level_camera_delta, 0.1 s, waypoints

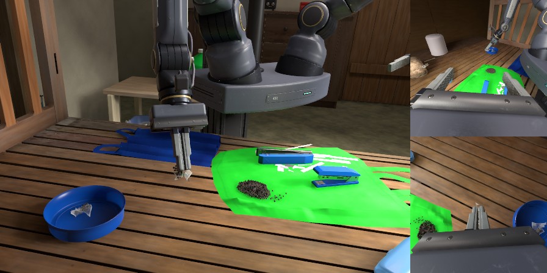R -34 298 581, 16 84 -51, -95 -2 -33, 3. L 516 127 787, -85 24 -47, -47 7 88, 110. Camera 427, 1 38 93, 100 -3 0

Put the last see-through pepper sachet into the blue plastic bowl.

R421511486498526500501 L500500500
